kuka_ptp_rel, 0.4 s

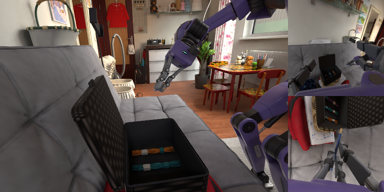R joints 81 48 -58 117 -154 74 -2, 622 36 313, 60 27 -75, 80 -17 58, 7. L joints 12 37 76 129 -66 71 -11, 411 411 628, 85 -52 -7, -48 -82 32, 128. Torso joints 291. Camera 730 552 462, -8 -94 -33, -99 10 -4

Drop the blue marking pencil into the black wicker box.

R: PTP_REL {A1 5.99, A2 -5.04, A3 -5.64, A4 -6.10, A5 -0.51, A6 -7.20, A7 -10.31}
R: GRIP(0.0)
L: PTP_REL {A1 -0.01, A2 -0.05, A3 -0.02, A4 0.02, A5 0.00, A6 0.01, A7 -0.03}
